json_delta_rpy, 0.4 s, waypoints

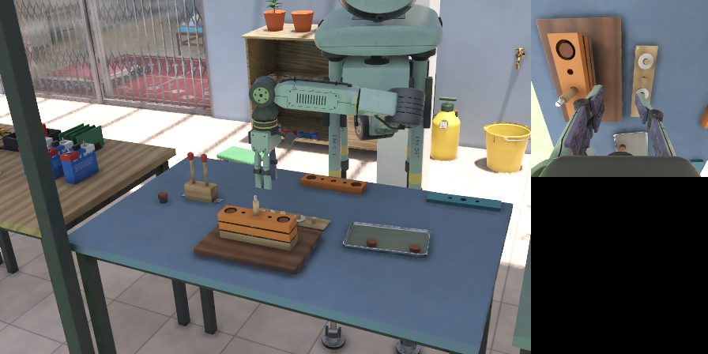R 579 -273 163, 1 -1 -100, -97 24 -1, 49. Base. Camera 1984 62 826, -88 -22 -42, -21 98 -6

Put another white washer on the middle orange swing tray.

{"arm": {"position": {"x": -54.2, "y": 69.8, "z": -101.9}, "rotation": {"roll": 0.4, "pitch": 0.4, "yaw": -0.5}, "grip": 0.45}, "base": {"forward": -0.2, "left": -0.1, "turn_left": 0.0}}
